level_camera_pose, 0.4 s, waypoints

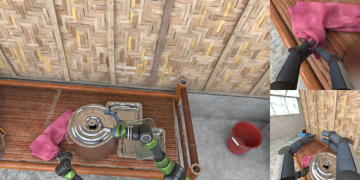R -84 1088 630, -78 -4 62, 62 0 78, 35, tips 0 -27 146, 12 26 147, -12 26 146. L -414 1717 660, -52 73 44, 64 -1 77, 0, tips 0 4 146, 12 -7 148, -12 -6 147. Camera 1783, 6 80 60, 100 -7 0
R479772408422496562562500578035t500500500i500500500m500500500 L397929415448573544564499577000t500500500i500500500m500500500

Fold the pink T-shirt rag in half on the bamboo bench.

R479772408421497562562501579035t500499500i500501500 L386928411442568545561500579000t500470479i500526485m500525486
